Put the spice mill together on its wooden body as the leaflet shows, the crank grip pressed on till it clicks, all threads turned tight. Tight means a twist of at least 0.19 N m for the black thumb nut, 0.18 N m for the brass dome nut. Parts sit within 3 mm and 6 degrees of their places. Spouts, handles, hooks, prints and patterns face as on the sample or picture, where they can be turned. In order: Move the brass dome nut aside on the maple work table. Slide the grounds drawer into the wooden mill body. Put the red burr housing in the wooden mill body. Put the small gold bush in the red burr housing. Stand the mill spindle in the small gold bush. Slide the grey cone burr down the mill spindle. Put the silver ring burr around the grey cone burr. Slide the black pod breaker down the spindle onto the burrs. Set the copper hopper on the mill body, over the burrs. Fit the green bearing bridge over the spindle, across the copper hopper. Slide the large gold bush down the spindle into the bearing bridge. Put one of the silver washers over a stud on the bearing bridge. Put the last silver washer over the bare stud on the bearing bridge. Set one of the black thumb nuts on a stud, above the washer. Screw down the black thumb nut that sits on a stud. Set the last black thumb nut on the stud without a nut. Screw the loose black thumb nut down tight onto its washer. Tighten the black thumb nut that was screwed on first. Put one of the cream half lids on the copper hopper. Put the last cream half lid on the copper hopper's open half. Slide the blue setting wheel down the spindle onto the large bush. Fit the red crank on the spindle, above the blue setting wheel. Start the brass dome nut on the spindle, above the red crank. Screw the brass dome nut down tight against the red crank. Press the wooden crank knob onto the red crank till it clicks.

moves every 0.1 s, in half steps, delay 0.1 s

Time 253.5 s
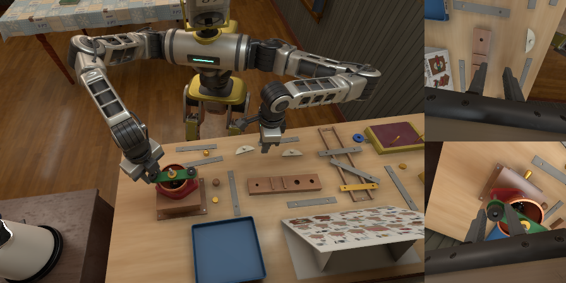C554 R443657330500600500554500584033e406589390 L532652352500600500500500600029e597611378

R500502500500392500500
R500500500500388500500
R500500500500388500500
R500500500500388500500
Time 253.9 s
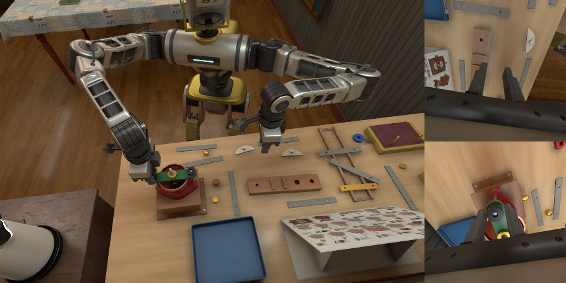C554 R443657330500600500477500597033e404592390 L532652352500600500500500600029e597611378

R500500500500388500500
R500500500500386500500
R500500500500386500500
R500500500500388500500
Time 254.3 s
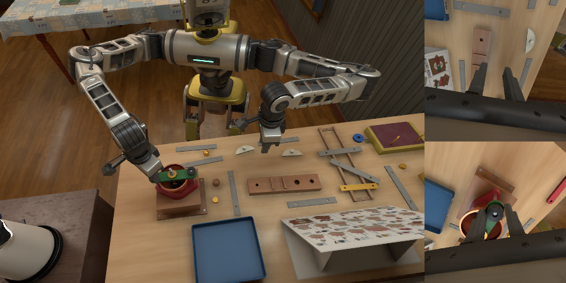C554 R443657330500600500413500549033e403596389 L532652352500600500500500600029e597611378

R500500500500388500500
R500500500500388500500
R500500500500388500500e496506501
R500500500500388500500
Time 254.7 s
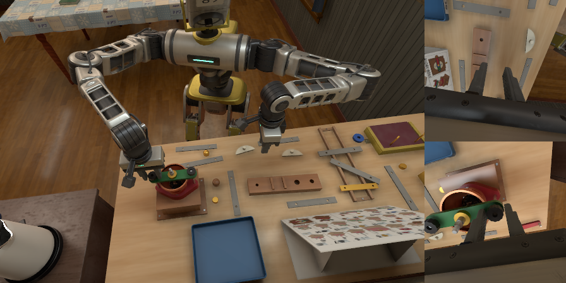C554 R443657330500600500405500470033e402599388 L532652352500600500500500600029e597611378

R500500500500386500500
R500502500500386500500
R500500500501388498500
R499500502500388500500
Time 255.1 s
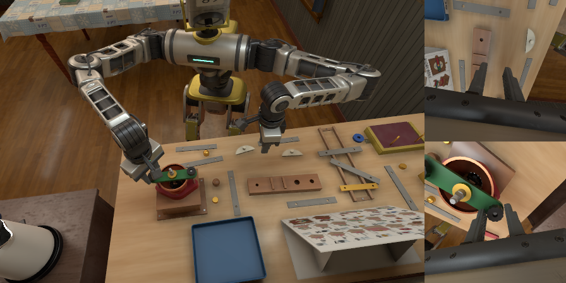C554 R443657330500600500458500409033e401601388 L532652352500600500500500600029e597611378

R500500500500388500500
R500500500500388500500
R500500500500388500500e501504498
R500500500500386500500
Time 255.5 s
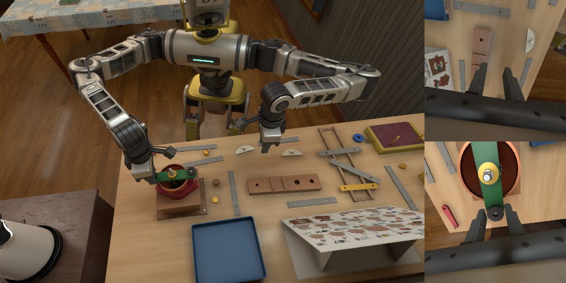C554 R443657330500600500547500412033e400603388 L532652352500600500500500600029e597611378

R500500500500386500500
R500500500500388500500
R500500500500388500500
R500500500500388500500
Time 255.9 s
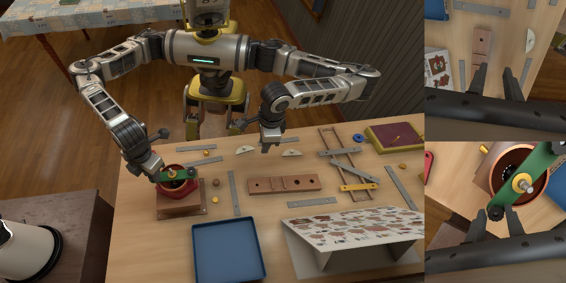C554 R443657330500600500594500465033e400605388 L532652352500600500500500600029e597611378

R500500500500388500500
R500500500500394500500
R500500500500432500500
hold
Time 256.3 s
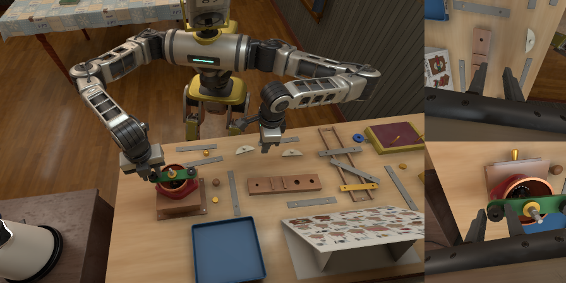C554 R443657330501600500594500534033e399607387 L532652352500600500500500600029e597611378

hold
R500500500499500502467
hold
hold
